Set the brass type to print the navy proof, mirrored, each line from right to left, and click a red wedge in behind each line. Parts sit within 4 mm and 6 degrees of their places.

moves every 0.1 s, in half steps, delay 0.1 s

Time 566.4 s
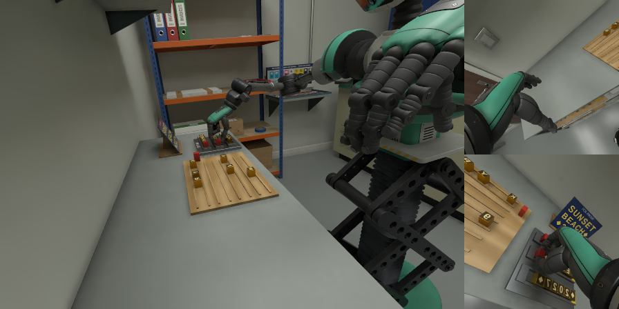C522 R481570461496600499404496474003t515536623i515564625m507545562r490543556l478542551e565531529 L547522311500600500598500520096t515512623i521394624m504394625r488393622l472396602e648499293

R500512500
R498502499
R498494499
R498494499
hold
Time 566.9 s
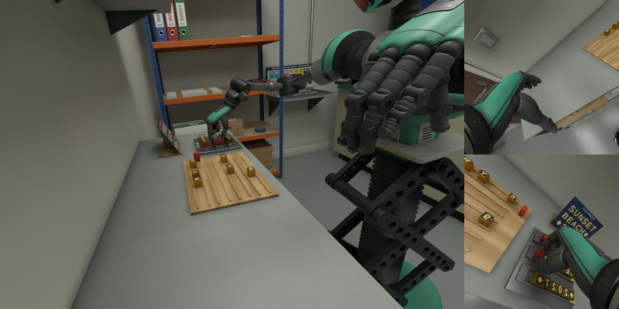C522 R481570461498600500404498473004t515536623i515564625m507545562r490543556l478542551e564531529 L546522312500600500598500520096t515512623i521394624m504394625r488393622l472396602e648500293

hold
Rt503520493i504479493
Rt500499500i500499500
R501498498i500501500
Rt499500499i499502499
R501498498t500500499i500502499
R500494500t500499500i500502500
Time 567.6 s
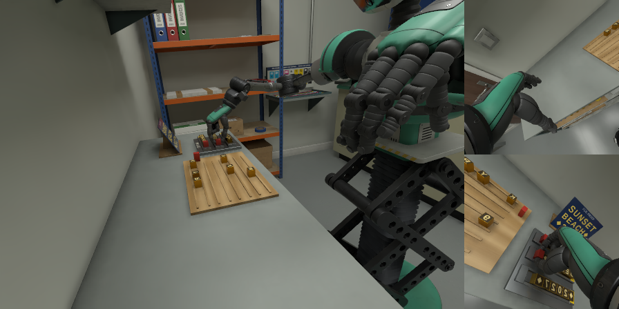C522 R481569460498600500404498473008t514532624i515565625m507545562r490543556l478542551e564531528 L546522312500600500598500520096t515512623i521394624m504394625r488393622l472396602e648499293

R498474499t501497500i500503501
R495456493i500501501
R481450467t500495500i500499500m500499503r500499502l500499501
R464460440i500499500m500499506r500496504l500498505
R449478417501498498500t500497501r500499505l500499504
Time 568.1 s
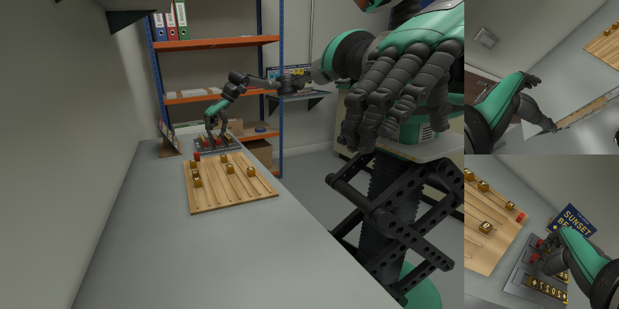C522 R480562458498600500404498474013t515529623i515568625m507545563r490543556l478541551e561531526 L546522312500600500598500520096t515512623i521394624m504394625r488393622l472396602e648499293

R441494406m499500506r500499503l501498504
R442504404i500501500m499501504r500501504l501499504
R448508414500500500500m500500502l501500504
R464516440m500500502r500501503
R480526469m500500502r500500502l500500502
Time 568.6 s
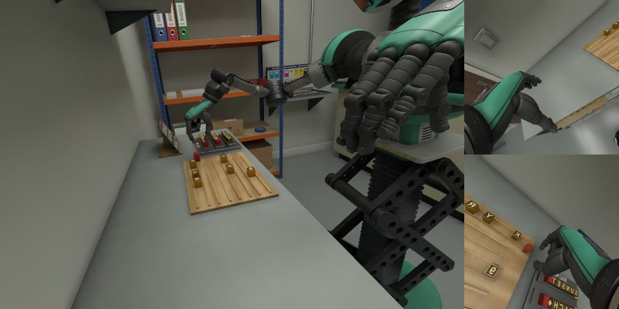C522 R466560436500600500404500472016t515526624i515569625m506544571r490541563l479539558e544536503 L546522311500600500598500520096t515512623i521394624m504394625r488393622l472396602e648499293

R492522489m500500502e498502495
Rm500500502
Rr500499501
hold
hold
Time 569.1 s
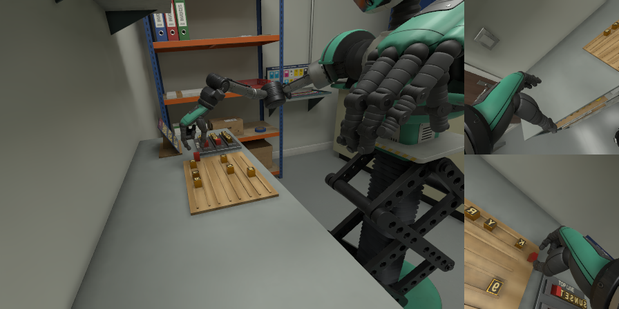C522 R464564431500600500404500473016t515526624i515569625m506544574r490541565l479539560e542537500 L546522312500600500598500520096t515512623i521394624m504394625r488393622l472396602e648499293

hold
hold
R501500503
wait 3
R500516500500504500500
R499530502500508500500
